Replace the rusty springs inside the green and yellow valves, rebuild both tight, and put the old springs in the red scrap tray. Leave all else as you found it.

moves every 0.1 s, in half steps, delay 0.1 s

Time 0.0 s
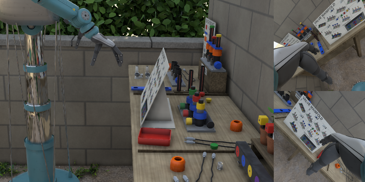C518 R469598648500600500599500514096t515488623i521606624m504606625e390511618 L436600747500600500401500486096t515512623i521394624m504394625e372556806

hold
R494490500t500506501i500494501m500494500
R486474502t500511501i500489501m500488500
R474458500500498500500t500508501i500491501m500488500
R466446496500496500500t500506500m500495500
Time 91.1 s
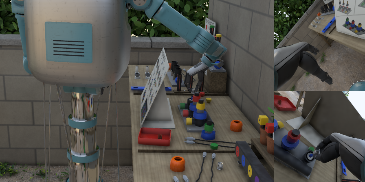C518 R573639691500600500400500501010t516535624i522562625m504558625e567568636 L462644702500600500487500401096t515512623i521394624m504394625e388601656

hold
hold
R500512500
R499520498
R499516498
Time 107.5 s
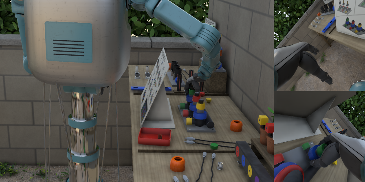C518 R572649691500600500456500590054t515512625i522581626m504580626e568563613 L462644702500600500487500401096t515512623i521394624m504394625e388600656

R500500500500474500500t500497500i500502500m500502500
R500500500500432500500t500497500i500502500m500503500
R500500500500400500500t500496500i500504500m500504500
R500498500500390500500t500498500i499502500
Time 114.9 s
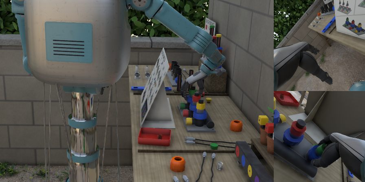C518 R572649691500600500400500509051t514514624i522579625m504579625e566569639 L462644702500600500487500401096t515512623i521394624m504394625e388600656

R500502500502612499500t503514498i499491499m500495499
R499502498502614499500t502511499i499493499m500496499e507464405
R499500498502588499500t500506500i500496500m500498500
R500500500502542501500t499500500i500499500m500499500
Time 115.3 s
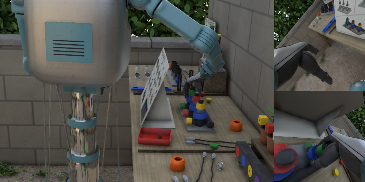C518 R572649691500600500440501580052t516513624i521580625m504580625e568564617 L462644702500600500487500401096t515512623i521394624m504394625e388600656

Ri500501500m501500500
Rt500499500i500501500m500501500
R499502498499474498500t501499500i500502500m500502500
R499502498499430498500t501498500i500502500m500503500
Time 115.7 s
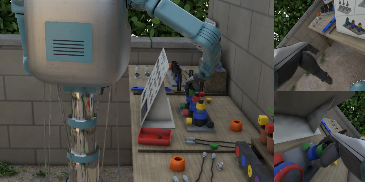C518 R572649691500600501456499590056t515511625i522582625m504581626e569562614 L462644702500600500487500401096t515512623i521394624m504394625e388600656

R500502500500400500500t500494500i500507500m500507500
R499500502500390500500t500495500i499506500
R501498502500388500500t500498500i499503500m500502500
R500498500498386501500i500498500
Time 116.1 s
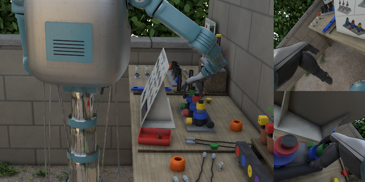C518 R572650691500600501411500546066t515507625i522588626m504587626e567568628 L462644702500600500487500401096t515512623i521394624m504394625e388600656

R500498500498386499500t500501500i500497500m500498500
R500500500499388498500
R502500499499388498500t500504500i500496500m500495500
R502500499499386498500i500496500m500495500
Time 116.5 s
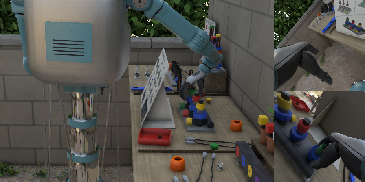C518 R572649691499600501406499465064t515507625i521586626m504586626e564569649 L462644702500600500487500401096t515512623i521394624m504394625e388600656

R500500500499412498500t500504500i500496500m500495500
R500500500499458498500t500504500i500495500m500495500
R500502500499514498500t500499500i500499500m500499500
R500502500499568498500t500512499i500493499m500496499
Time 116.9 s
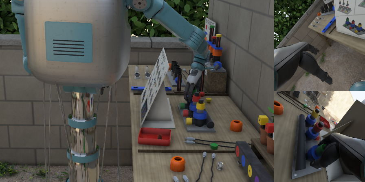C518 R572649691499600500443500418056t515510625i521582626m504581626e562569656 L462644702500600500487500401096t515512623i521394624m504394625e388600656

R500502500500600500500t502531494i499481497m500490497
R502502499500610500500t504546486i499470493m501485496e522498444
R502500499500612500500i499472493
R499500498500614500500t505541488m501484496
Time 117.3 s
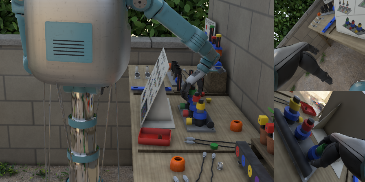C518 R572649691500600500406500467051t514514624i522580625m504579625e564569649 L462644702500600500487500401096t515512623i521394624m504394625e388600656

R499500498500614500500t505534491i498477495m500487497
R499500498500612500500t504526495i498482497m500490498
R499500498502612499500t504518497i498487498m500493499
R499502498502612499500t503513498i499490499m501494499e508464409
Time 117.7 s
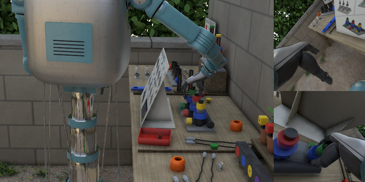C518 R572650691500600499412501548051t514514624i522580625m503579625e568567628 L462644702500600500487500401096t515512623i521394624m504394625e388601656

R499500498502588501500t503510499i499492499m501495499
R499500498502542501500t502507500i499494500m501496500
R499500498500510500500t502508500i499493500
Rt502514499i499490499m501494499
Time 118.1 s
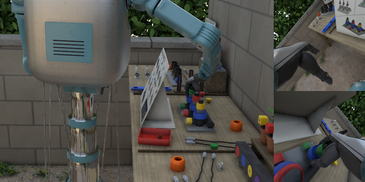C518 R572650691500600500456499590053t515512624i521581625m504579625e569562614 L462644702500600500487500401096t515512623i521394624m504394625e388600656

Rt502522497i499484498m500491498
Rt502526495i499481497m500490498
Rt501513498i500491499m500495499
Rt500499500i500501500m501500500
Rt500498500m501501500
R498500499500498500500t500498500i500502500m501502500
R499500498500474500500t500498500i500502500m500502500
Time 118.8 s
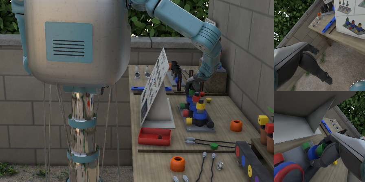C518 R572649691500600500456500590055t515512625i521582626m504580626e569561614 L462644702500600500487500401096t515512623i521394624m504394625e388600656

R500502500500432500500t500497500i500503500m500503500
R501502502500400500500t500496500i500504500m500505500
R499500502500390500500t500497500
R501498502500388500500t500499500i500501500m500502500
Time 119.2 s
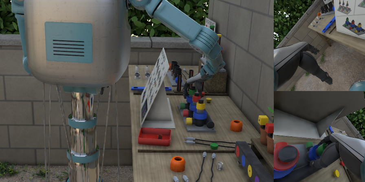C518 R572650690500600500422500563061t515509625i521585626m504584626e568567623 L462644702500600500487500401096t515512623i521394624m504394625e388600656

R500498500500386500500i500499500
R500498500499386498500
R500498500499388498500
R502498501498388499500t500505500i500496500m500495500
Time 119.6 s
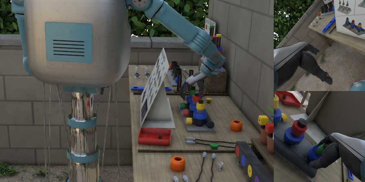C518 R572650691499600501401499484064t515508625i521586626m504586626e565570645 L462644702500600500487500401096t515512623i521394624m504394625e388600656

R502500501498386499500
R502500501499412498500i500496500m500495500
R500500500499458498500t500499500i500495500m500496500
R499502498499514498500t500508499i500495499m500497499
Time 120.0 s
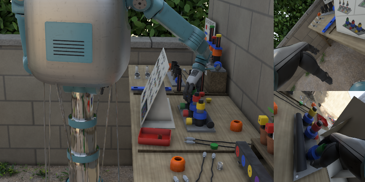C518 R572649691499600500440499420056t516511625i521582626m504582626e561569656 L462644702500600500487500401096t515512623i521394624m504394625e388600656

R500502500499568498500t501527496i499484498m501492498
R500502500500600500500t503544487i499475494m501487496
R500502500500610500500t504546485i499472493m501485496e521494440
R500502500500612500500t504543486m500484496
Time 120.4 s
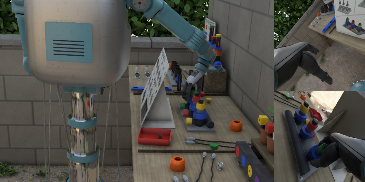C518 R572650691500600500414500449051t515513624i522580625m504580625e562570653 L462644702500600500487500401096t515512623i521394624m504394625e388600656

R500500500500614500500t504537490i498476495m500486497
R499500498502614499500t504530493i498481497m500489498
R500502500502612499500t503522496i498486498m501491499
R500502500500612500500t503515498i499490499m501494499
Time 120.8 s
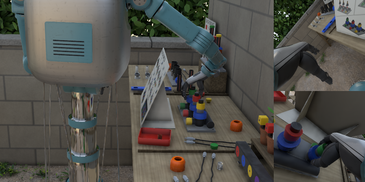C518 R572650691500600500404500529051t515514624i522580625m503580625e567568633 L462644702500600500487500401096t515512623i521394624m504394625e388600656

R500502500500612500500t502511498i499492499m501495499
R500500500502588499500t501506500i500496500m500497500e508466438
R499500498502542499500t499501500i500499500m499500500
Rt499500500i500501500m500501500
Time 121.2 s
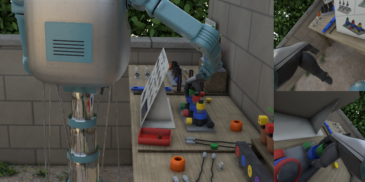C518 R572650691500600500451500587053t516513624i522580625m504580625e569562615 L462644702500600500487500401096t515512623i521394624m504394625e388600656

Rt500499500i500501500m500501500
R500502500500474500500t500499500i500502500m500502500
R500502500500432500500t500498500i500502500m500503500
R498500501500400500500t500493500i500507500m500507500
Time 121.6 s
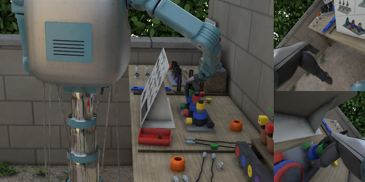C518 R572650691500600500449500586057t515511624i522583625m503582626e569563615 L462644702500600500487500401096t515512623i521394624m504394625e388600656

R499498502500390500500t500495500i499506500m500505500
R500500500500388500500t500498500i499503500m501502500
R500500500500386500500i499498500m501499500
R500498500498386499500i500497500
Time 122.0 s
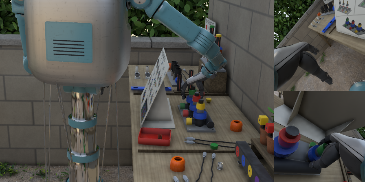C518 R572650691500600501404499526067t515506624i521589626m504588626e567569634 L462644702500600500487500401096t515512623i521394624m504394625e388600656

R500498500498386499500t500501500
R502500499499388498500t500505500i500496500m500495500
R502500499499388498500i500496500
R502500499499412498500i500495500m500495500
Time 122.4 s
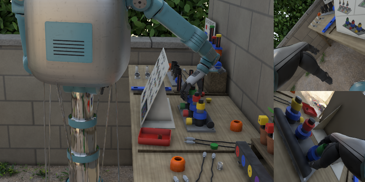C518 R572650691499600501416499446063t515508624i521585626m504586626e563570653 L462644702500600500487500401096t515512623i521394624m504394625e388600656

R501500502499456498500t500499500i500495500m500495500
R500502500499514498500t500504500i500498500m500498500
R500502500499568498500t501522497i500487498m500494498
R500502500500602500500t503540490i499476495m500488496
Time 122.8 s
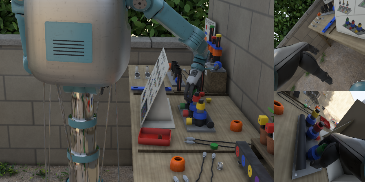C518 R572650691500600500438500421056t515510625i521581626m504580626e561569656 L462644702500600500487500401096t515512623i521394624m504394625e388600656

R500500500501612502500t504546485i499470492m500484495e521498442
R500500500500612500500t504542487i499473493m500486496
R500500500500612500500t504539489i499474494m500484496
R500500500500612500500t503532492i499479496m501488498
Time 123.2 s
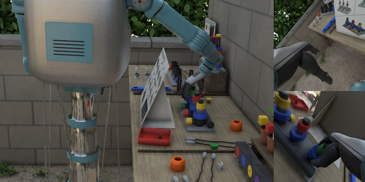C518 R572650691500600500401500488051t515514624i522580625m504580625e565569645 L462644702500600500487500401096t515512623i521394624m504394625e388600656

R500500500501612502500t502524496i499484498m501491499e514480392
R500500500502612499500t502516498i499489499m501493499
R500500500500612500500t502512498i498492499m500495499
R500500500501588502500t502509499i498494499
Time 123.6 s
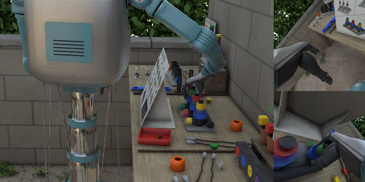C518 R572650691500600500424501565052t515513625i522580625m504580625e568566622 L462644702500600500487500401096t515512623i521394624m504394625e388601656

R500500500502544501500t501507500i499495500m500496500
Rt501509499i500493499m500495499
Rt502517498i500489499m500493499
Rt502526495i499483497m501490497
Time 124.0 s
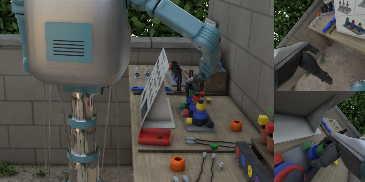C518 R572650691499600500456499590053t515512625i521580625m504580626e569562614 L462644702500600500487500401096t515512623i521394624m504394625e388601656

Rt501513499i499492499m500495499
Rt500499500i500501500m500501500
R499500498500498500500t500498500i500502500
Rt500498500i500502500m500502500
R500500500499474498500t500498500i500502500m500502500
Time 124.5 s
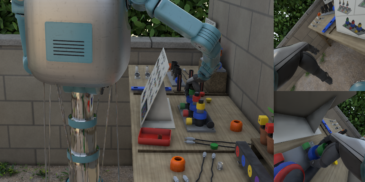C518 R572650691500600501455499589056t515511624i521582625m504581626e568562614 L462644702500600500487500401096t515512623i521394624m504394625e388601656

R500500500499432498500t500497500i500503500m500503500
R500500500500402500500t500497500i500504500m500504500
R500500500499390502500i500502500m500503500
R500500500498386501500m500502500
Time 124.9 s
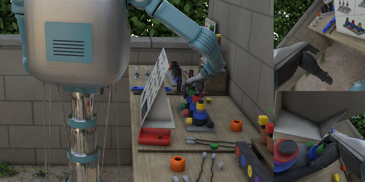C518 R572650691500600501416500555062t515508624i521585625m504585626e568567623 L462644702500600500487500401096t515512623i521394624m504394625e388601656

R498500501500386500500
R500500500499388498500
R500498500498388499500
R500498500498388499500t500505500i500495500m500495500
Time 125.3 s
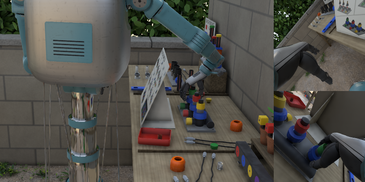C518 R572650691500600501403500475063t515507624i521586625m504586625e565570645 L462644702500600500487500401096t515512623i521394624m504394625e388601656

R502500501499386498500
R502502499499412498500t500505500i500495500m500495500
R500500500498458499500t500504500i500496500m500496500
R500500500498514499500t500508500i500495500
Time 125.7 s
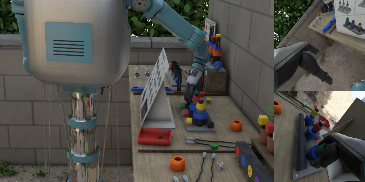C518 R572650691499600500442500418055t516511625i521581625m504581626e561570656 L462644702500600500487500401096t515512623i521394624m504394625e388601656

R500502500500568500500t501527496i499484498m501492498
R500502500502600499500t503543488i499473494m501486496e517496462
R500502500500612500500t504546484i499470492m501484495
R498502501500612500500t504543486i499471493m500483496
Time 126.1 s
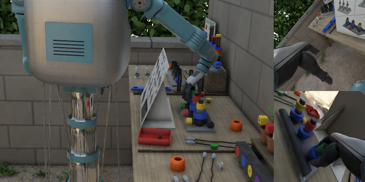C518 R572650691500600500414500448051t515513625i522580625m504580625e563570653 L462644702500600500487500401096t515512623i521394624m504394625e388600656

R498500501500612500500t503536490i498475495m500486497
R500502500500612500500t502529494i498481497m500489498
R500502500502612499500t502522496i498486498m500492498e516480392
R500502500502612499500t501515498i499490499m500494499
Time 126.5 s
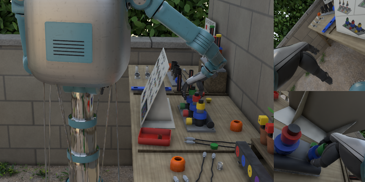C518 R572650691500600500408500539051t515513625i522579626m504579625e567569634 L462644702500600500487500401096t515512623i521394624m504394625e388600656

R502502499500614500500t501511499i499492499m500495499
R502500499500588500500t500506500i500496500m500498500
R500500500502542499500t500501500i500499500m500499500
Rt500500499i500501500m500501500
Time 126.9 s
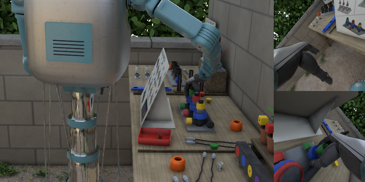C518 R572650691500600500454500589053t515512625i522580626m504580626e569562615 L462644702500600500487500401096t515512623i521394624m504394625e388600656

Rt500499500i500501500m500501500
R502502499499474498500t500499500i500502500m500502500
R502502499500430500500t500498500i500503500m500503500
R499502498500400500500t500494500i500507500m500507500
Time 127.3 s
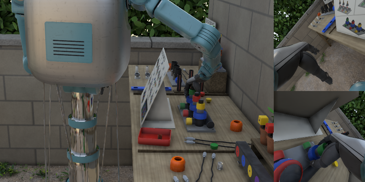C518 R572650691501600500444500583057t515510624i522583626m504582626e568563615 L462644702500600500487500401096t515512623i521394624m504394625e388600656

R498500501500390500500t500496500i499507500
R500498500498386501500t500498500i499503500m500502500
R500498500498386501500t500501500i499498500
R500498500499386498500
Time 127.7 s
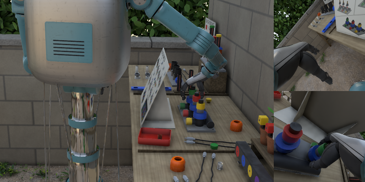C518 R572650691499600501401499516067t515506624i521589626m504587626e567569634 L462644702500600500487500401096t515512623i521394624m504394625e388600656

R500500500499388498500
R500500500498388499500t500505500i500497500m501495500
R502500499498386499500i500496500
R502500499499412498500t500505500m500495500
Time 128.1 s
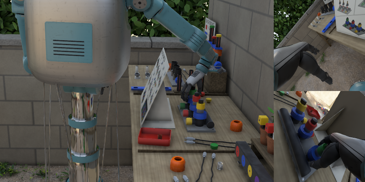C518 R572650691499600501422499438061t515509624i521585626m504584626e562570653 L462644702500600500487500401096t515512623i521394624m504394625e388600656

R500500500499458498500t500504500i500496500m500495500
R500500500499514498500t500499500i500496500
R500502500499568498500t500503500i500498500m500499500
R500502500500600500500t501522497i500488498m500493498e515498465
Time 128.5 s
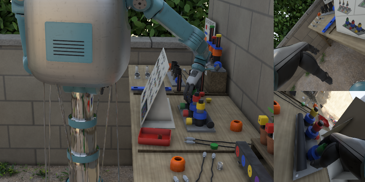C518 R572650691500600500433500426055t515510624i521581626m504580626e561570656 L462644702500600500487500401096t515512623i521394624m504394625e388600656

R502502499500610500500t503540490i499477495m500488496
R501502498500612500500t505547484i499471492m500484495
R499500498500614500500t505542487i499474494m500486496
R499500498500614500500t505538490i500476495m501486497
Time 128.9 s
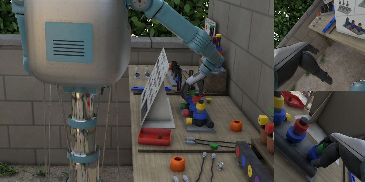C518 R572650691500600500401500487051t514514624i521580625m504579625e565570645 L462644702500600500487500401096t515512623i521394624m504394625e388601656

R499500498501614502500t504531493i500480497m501488498e516478392
R499500498502612499500t503523496i500485498m501491499
R499502498500612500500t503516498i499490499m500493499
R499500498502588501500t503512499i499492499m500494499
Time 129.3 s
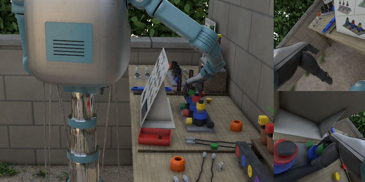C518 R573650691501600500431501572051t514514624i522580625m504579626e568566623 L462644702500600500487500401096t515512623i521394624m504394625e388600656

R498500499502544501500t503509499i499494499m500495499
Rt502507499i499495499m500496499
Rt502509499m500495499
Rt502515498i500491499m500494499
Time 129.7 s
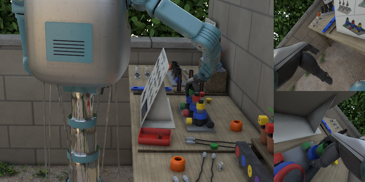C518 R572651691500600500456500590053t515512624i521581625m504579625e569562615 L462644702500600500487500401096t515512623i521394624m504394625e388600656

Rt501508500i500495500m500497500
Rt500500501i501500500m501500500
Rt500499500i500501500m500501500
Rt500498500i500502500m500502500
R499502498499474498500t500498500i500502500m500502500
R500502500499432498500t501497500i500503500m500503500
R500500500500400500500t501496500i500504500m500504500
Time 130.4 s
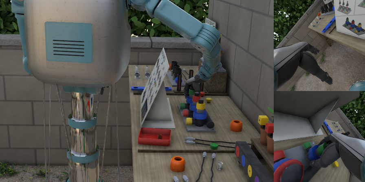C518 R572651690501600500443500582058t515510625i521583625m504582626e568563616 L462644702500600500487500401096t515512623i521394624m504394625e388600656

R501498502501390502500i500503500m500504500
R501498502500388500500t500499500i500501500
R500500500498386499500
R500500500498386499500
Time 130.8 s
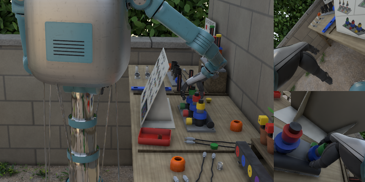C518 R572651691500600501404499526065t516507625i521586625m504586626e567569634 L462644702500600500487500401096t515512623i521394624m504394625e388600656

R502498501498388499500
R502498499499388498500t500505500i500495500m500495500
R502500499499386498500t500510500
R500500500499412498500t500504500i500495500m500495500
